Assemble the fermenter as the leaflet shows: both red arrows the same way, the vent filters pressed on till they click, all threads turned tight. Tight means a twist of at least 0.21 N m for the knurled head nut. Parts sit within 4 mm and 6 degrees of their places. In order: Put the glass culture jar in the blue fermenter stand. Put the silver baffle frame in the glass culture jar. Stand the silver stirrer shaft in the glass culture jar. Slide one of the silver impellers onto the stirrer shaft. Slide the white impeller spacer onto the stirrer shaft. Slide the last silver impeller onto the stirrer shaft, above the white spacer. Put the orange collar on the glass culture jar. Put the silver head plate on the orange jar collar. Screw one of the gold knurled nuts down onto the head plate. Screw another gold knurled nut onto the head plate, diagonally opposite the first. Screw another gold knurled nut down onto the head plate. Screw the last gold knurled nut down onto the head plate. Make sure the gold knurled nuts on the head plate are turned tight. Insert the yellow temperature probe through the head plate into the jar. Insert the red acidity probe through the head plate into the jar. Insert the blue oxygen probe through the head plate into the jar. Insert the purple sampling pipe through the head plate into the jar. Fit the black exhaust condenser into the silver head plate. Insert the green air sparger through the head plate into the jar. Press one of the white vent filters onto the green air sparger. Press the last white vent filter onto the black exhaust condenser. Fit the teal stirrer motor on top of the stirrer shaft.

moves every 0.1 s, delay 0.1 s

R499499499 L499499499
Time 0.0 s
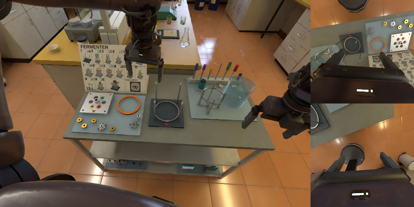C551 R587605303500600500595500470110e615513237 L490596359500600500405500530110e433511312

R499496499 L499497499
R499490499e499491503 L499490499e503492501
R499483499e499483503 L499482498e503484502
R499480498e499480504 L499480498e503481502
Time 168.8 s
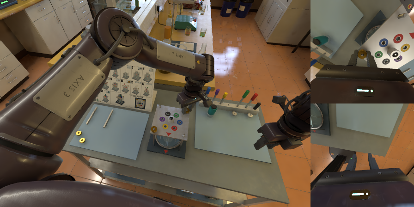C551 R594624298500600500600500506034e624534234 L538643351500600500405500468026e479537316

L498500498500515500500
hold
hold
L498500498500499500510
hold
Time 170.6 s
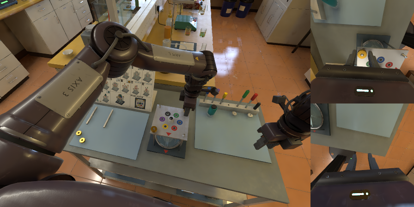C551 R594624298500600500600500506034e624534234 L538643351500600500486500401036e476544319

L499499499500443500500
L498499498500442500500
L498500499500442500500e503506499
L498500499500442500500e504502498
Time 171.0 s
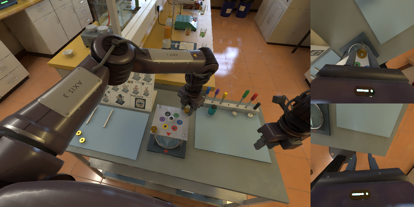C551 R594624298500600500600500506034e624534234 L538643351500600500559500420036e474551320

L499499499501442500500e504501500
L498499498500442500500e503501499
L498498499500442500500e504501499
L498499499500442500500e504502499
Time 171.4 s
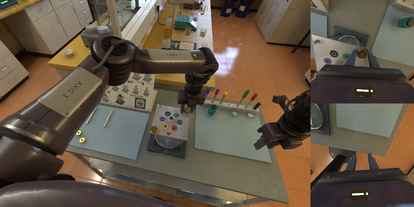C551 R594624298500600500600500506034e624534234 L538643351500600500600500507036e474550320

L498500499500442500500e504502499
L498500499500442500500e504502499
L499499499500442500500e504503500
L499499499500442500500e505501499
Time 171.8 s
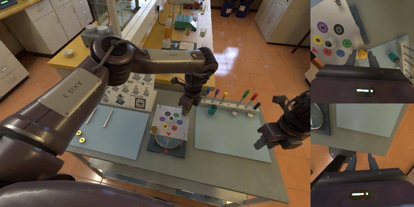C551 R594624298500600500600500506034e624534234 L538644351500600500557500582036e474551320

L498499498500442500500e504499499
L498499499500451500464
L498500499500474500500
hold
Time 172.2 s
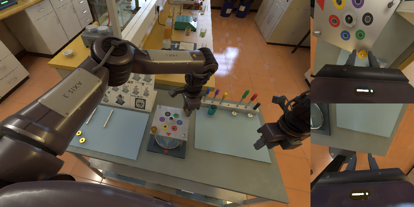C551 R594624298500600500600500506034e624534234 L538644351500600500484500599036e474552320

hold
hold
L498499498
L498499498500509500500
L498499498500532500500
